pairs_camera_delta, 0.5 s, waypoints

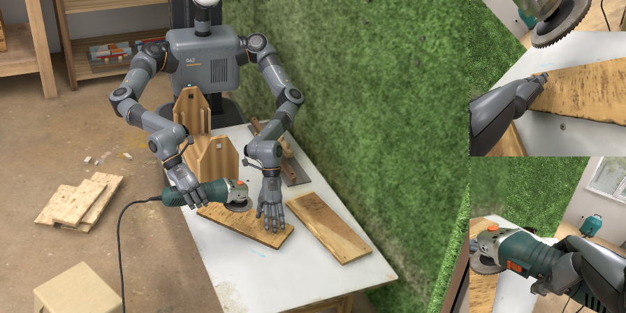R -114 140 1888, 31 76 57, 41 44 -80, 37, tips 24 12 126, 26 73 125, 6 59 124, -14 57 119. L 114 195 2081, -3 73 69, -12 -68 72, 25, tips 58 -103 74, 33 -143 96, 6 -146 108, -22 -145 97. Base. Camera 1711, 1 -81 -59

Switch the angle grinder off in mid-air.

R: position x=+51 y=-38 z=-40 rotation rx=+3.1 ry=+4.5 rz=-2.8 grip=-15 thumb thumb_x=+1 thumb_y=+24 thumb_z=-2 index index_x=+0 index_y=-18 index_z=-4 middle middle_x=+0 middle_y=-8 middle_z=-4 ring ring_x=+0 ring_y=-2 ring_z=-1 | L: position x=-73 y=-83 z=-14 rotation rx=+2.2 ry=+1.4 rz=+3.1 grip=+2 thumb thumb_x=+0 thumb_y=-1 thumb_z=+0 index index_x=+0 index_y=+0 index_z=+0 middle middle_x=+0 middle_y=-4 middle_z=-3 ring ring_x=+0 ring_y=+0 ring_z=+0 | base forward=+0 left=+0 turn_left=+0.0
